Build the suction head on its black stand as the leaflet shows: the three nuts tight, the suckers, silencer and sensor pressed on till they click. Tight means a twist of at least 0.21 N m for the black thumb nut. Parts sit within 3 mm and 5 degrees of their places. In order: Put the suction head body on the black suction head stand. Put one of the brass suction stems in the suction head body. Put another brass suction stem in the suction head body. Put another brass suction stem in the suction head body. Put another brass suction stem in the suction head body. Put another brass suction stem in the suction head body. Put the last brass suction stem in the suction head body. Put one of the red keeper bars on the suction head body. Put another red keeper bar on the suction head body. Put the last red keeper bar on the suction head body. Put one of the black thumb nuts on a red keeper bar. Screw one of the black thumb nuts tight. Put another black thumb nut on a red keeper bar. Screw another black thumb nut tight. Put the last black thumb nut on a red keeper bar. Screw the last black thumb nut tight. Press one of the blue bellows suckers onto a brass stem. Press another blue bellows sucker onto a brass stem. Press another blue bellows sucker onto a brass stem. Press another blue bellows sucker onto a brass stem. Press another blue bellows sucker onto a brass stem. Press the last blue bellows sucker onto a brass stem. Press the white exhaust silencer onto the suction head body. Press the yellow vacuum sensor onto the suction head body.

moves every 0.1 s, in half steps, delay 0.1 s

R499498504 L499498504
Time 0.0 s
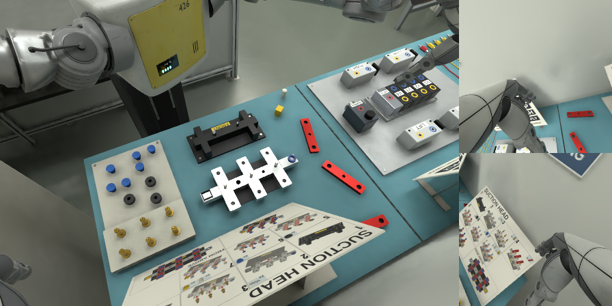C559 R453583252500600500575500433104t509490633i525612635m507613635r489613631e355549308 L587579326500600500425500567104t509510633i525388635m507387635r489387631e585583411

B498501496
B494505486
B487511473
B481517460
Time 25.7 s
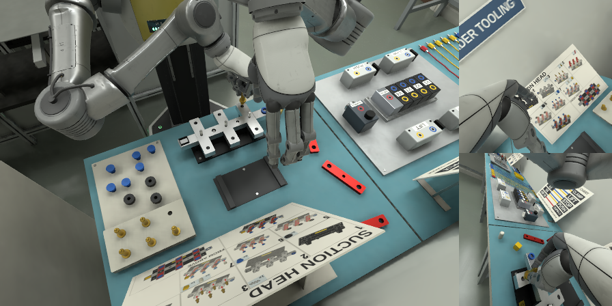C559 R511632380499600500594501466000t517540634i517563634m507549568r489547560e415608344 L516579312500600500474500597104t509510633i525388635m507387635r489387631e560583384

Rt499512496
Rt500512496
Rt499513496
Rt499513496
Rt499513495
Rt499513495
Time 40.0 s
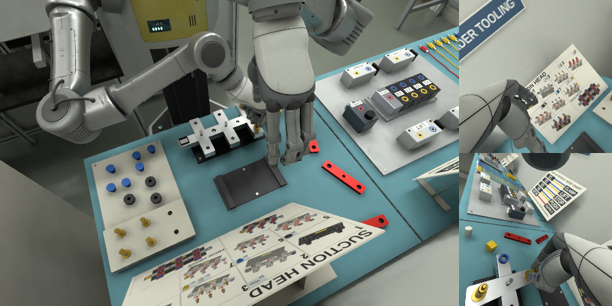C559 R520638359505600499594494466000t517540634i517562635m507549567r489547560e411615345 L516579312500600500474500597104t509510633i525388635m507387635r489387631e560583384

Rt500514495
Rt500514495
Rt500514495
Rt500513495
Rt500507498i501493498
R498496501t500500501i500499500
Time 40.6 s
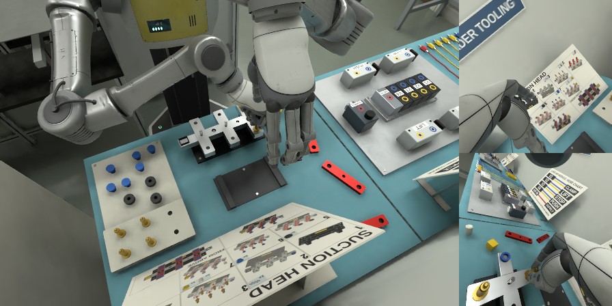C559 R520639359505600499594494466000t517539634i517563635m507549567r489547560e412615345 L516579312500600500474500597104t509510633i525388635m507387635r489387631e560583384

Rt500499500i500501500
hold
Rt500500499i500501499
Rt500499500i500501500
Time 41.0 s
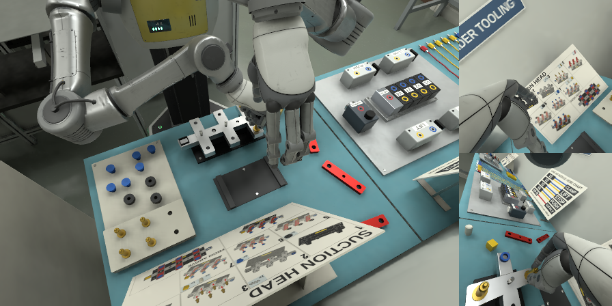C559 R520639359505600499594494466003t516538634i517564635m507549567r489547560e411615345 L516579312500600500474500597104t509510633i525388635m507387635r489387631e560583384

R499490503t499495500i499505500m500500501
R499476503t498491500i499509500m500500502r500498505e503478495
R490462495t498490500i499509500m500498508
R472454479m500497507r500499506
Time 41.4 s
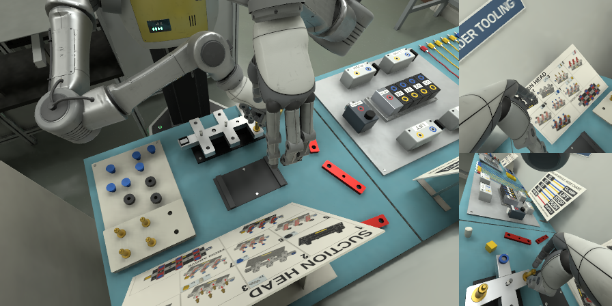C559 R520635358505600499594494466014t515530634i516572635m507548570r489545564e411611344 L516579312500600500474500597104t509510633i525388635m507387635r489387631e560583384

R451462459501500502500m499499507r500499506
R433482440m499501504r500499505
R423498430501500502500m499501504r500499504
R418504427
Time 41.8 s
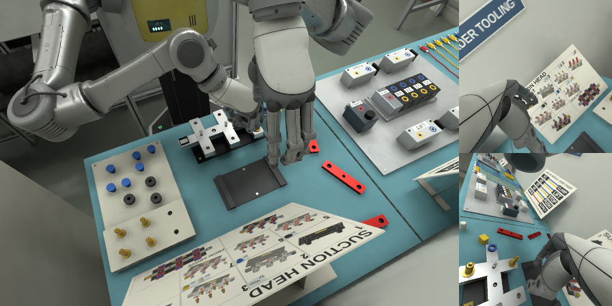C559 R505630345504600499594495466019t515526634i516575635m506547578r489544571e397608343 L516579312500600500474500597104t509510633i525388635m507387635r489387631e560583384

R421504429501500502500m500500502
R421504429
R421504429501500502500m500500501
R421506429499500504500
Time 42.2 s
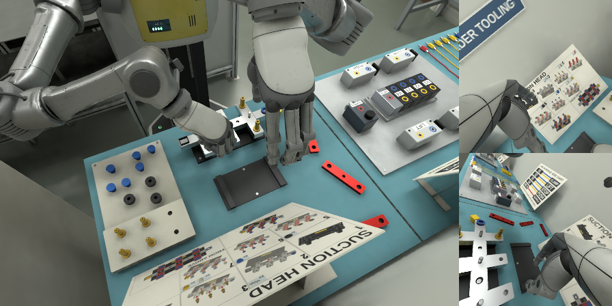C559 R488632329504600499594496466019t515526634i516575635m507547579r489544571e379607344 L516579312500600500474500597104t509510633i525388635m507387635r489387631e561583385

R421506429
R421506429
R421504429501500502500
R423506428
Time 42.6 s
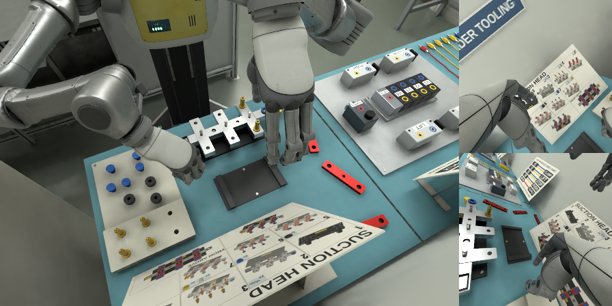C559 R470633313502600500594498467019t515526634i516575635m507547580r489544571e366606348 L516579312500600500474500597104t509510633i525388635m507387635r489387631e561583385

R423506428501502502500
R423508428501502504500
R429512436
R444518449499500503500
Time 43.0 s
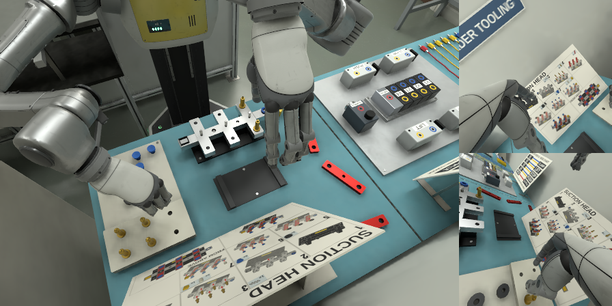C559 R456635300501600500594499466019t515526634i516575635m507547580r489544571e358604351 L516579312500600500474500597104t509510633i525388635m507387635r489387631e561583384

R463522468
R483520486
R497514499
hold
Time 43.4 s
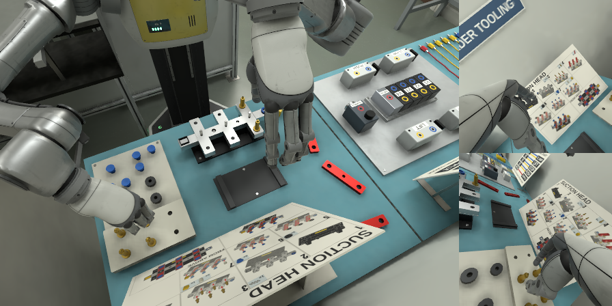C559 R451640295500600500594500466019t515526634i516575635m507547580r489544571e356606352 L516579312500600500474500597104t509510633i525388635m507387635r489387631e560583384

hold
hold
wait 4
R503496503
hold
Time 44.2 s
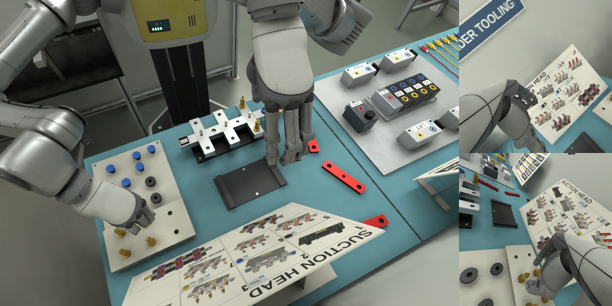C559 R451640295500600500594500466019t515526634i516575635m507547580r489544571e356606352 L516579312500600500474500597104t509510633i525388635m507387635r489387631e560583384

R503498503
hold
hold
R499512504t500501500
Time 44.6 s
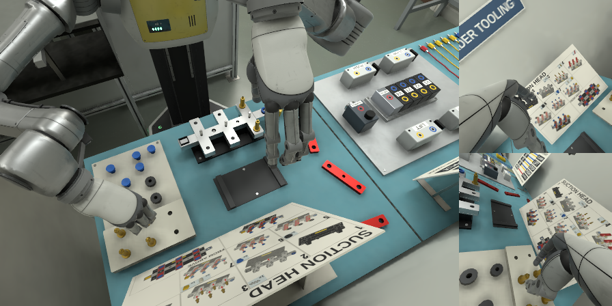C559 R452640295500600500594500466019t515526634i516575635m507547580r489544571e357606352 L516579312500600500474500597104t509510633i525388635m507387635r489387631e560583384

R499528504t501505500i500496500
R501536504t501508500i500492500
R501532502t502510500i501490500
R501522502t502509500i501489500
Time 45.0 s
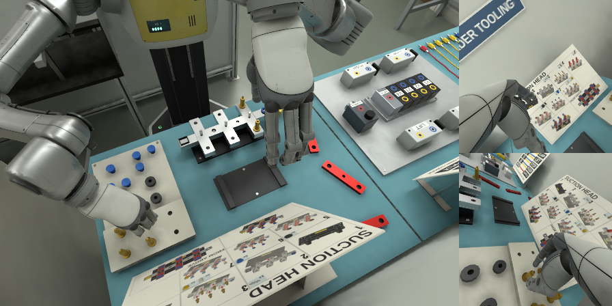C559 R451647295500600500594500466008t516534634i517569635m507547580r489544571e356610353 L516579312500600500474500597104t509510633i525388635m507387635r489387631e560583384

R501512502t500503499i500496499r500500499
Rt500498500i499500500r500499500
Rt500501500i500498500
R501498504t500508498i501491498m500500498r500500498
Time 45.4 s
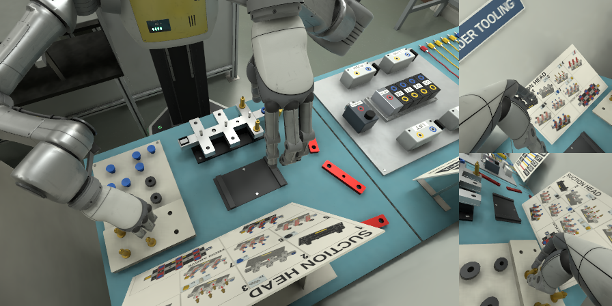C559 R451649295500600500594500466002t516537634i517563635m506547580r489543571e356611353 L516579312500600500474500597104t509510633i525388635m507387635r489387631e560583384

Rt501514496i502486495m500500496r500500497
Rt501514495i502486494r500500497
Rt501514495i502487495m500500497r500500497
R501496502t501514495m500500497r500500497
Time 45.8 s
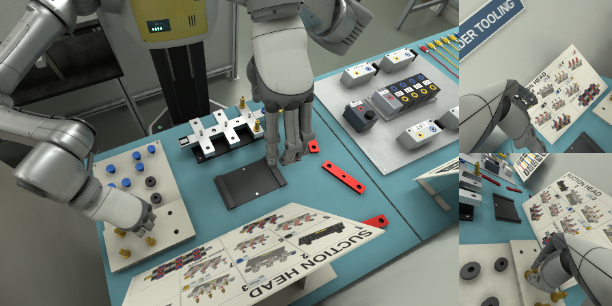C559 R451649295500600500594500466000t517539633i517561635m507547576r489543567e356611353 L516579312500600500474500597104t509510633i525388635m507387635r489387631e560583384

R501484502t501514496m500500497r500500497e506488494
R501472504t501513496m500500497r500500497e503482495
R504462505t501513495m500500497r500501497
R510456512t501513495m500500497r500501497
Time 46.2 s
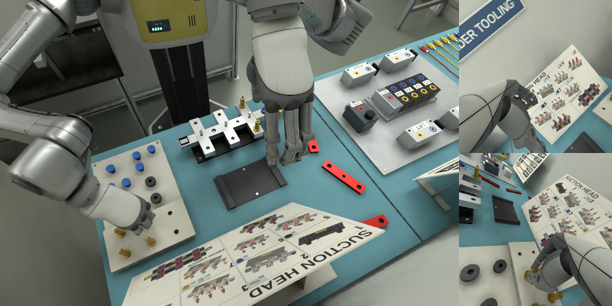C559 R452644295500600500594500466000t517539634i517561635m507548573r489544564e356608352 L516579312500600500474500597104t509510633i525388635m507387635r489387631e560583384

R529452533t501513495m500500497
R550454553t501513496m500500497r500501498
R568466569t501513496m500501497
R575478577t501513496r500502499
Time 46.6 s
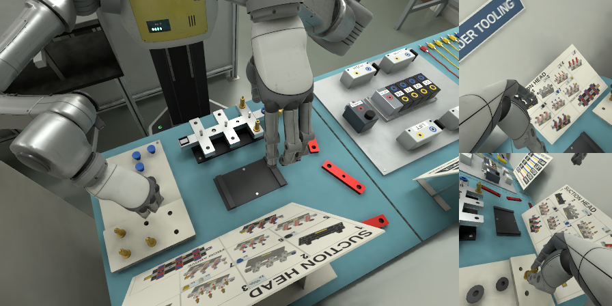C559 R463635307500600500594500466000t517539633i517561635m507548568r489545561e360605350 L516579312500600500474500597104t509510633i525388635m507387635r489387631e560583384

R577486583t501514496
R573488586t501513495
R568488590t501513495
R563486593t501513495
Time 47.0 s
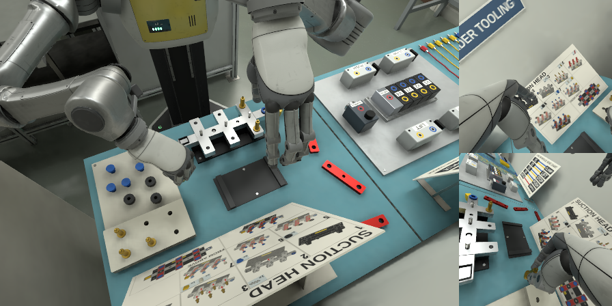C559 R479633325500600500594500466000t517539633i517561635m507549568r489546561e369606347 L516579312500600500474500597104t509510633i525388635m507387635r489387631e560583384

R554488598t501513496
R545488603t501513496
R538488606t501513496
R532488607t501513496
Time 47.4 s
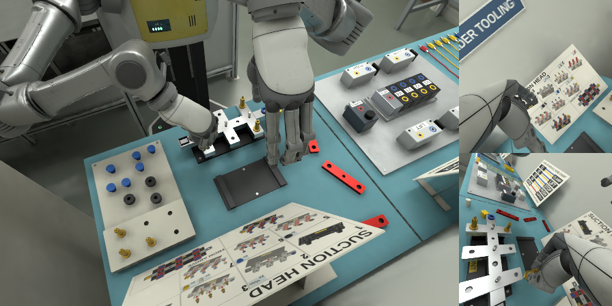C559 R488630347500600499594500466000t517539633i517561635m507549568r489546561e379607344 L516579312500600500474500597104t509510633i525388635m507387635r489387631e560583384

R528490609t501513495
R525492605502498499500t501513495
R519500593t501513495
R515508575t501513496
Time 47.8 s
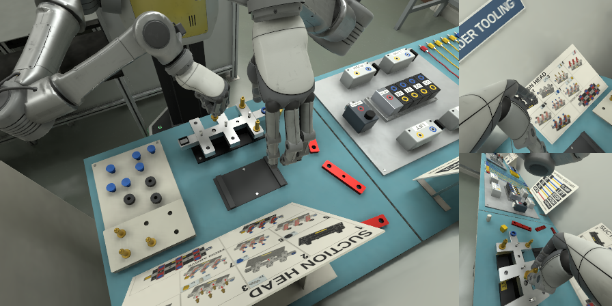C559 R493630366500600500594500466000t517539633i517561635m507549568r489546561e390607343 L516579312500600500474500597104t509510633i525388635m507387635r489387631e560583384

R510512545t501513496
R504514520t501513496
R500510506t501513496
Rt501513496
